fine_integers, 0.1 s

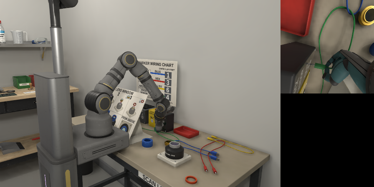R 465 3 40, 44 80 -41, -30 -30 -91, 0, tips 11 32 89, 16 44 91, 6 38 53. Base. Camera -471 -930 531, 64 74 -21, 76 -65 0
46510,282,3952,-19031,6110,-2456,0,1114,3201,8908,1589,4368,9141,570,3841,5270,0,0,0

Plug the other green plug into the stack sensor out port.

46061,297,3978,-19034,6091,-2477,0,1764,5052,7758,2039,2518,7690,570,3841,5284,-2,-2,0
